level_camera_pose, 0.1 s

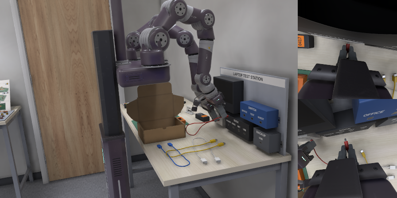R 347 407 1291, 45 88 11, 23 0 -97, 11. L 351 484 1472, 43 90 11, 24 1 -97, 11. Base. Camera 540, -2 22 97, 100 7 0
R587602573545588511523500403011 L588621618543590511524501403011 B500500500

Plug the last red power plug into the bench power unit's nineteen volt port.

R587602573545589511524500403000 L590621618545589511524500403000
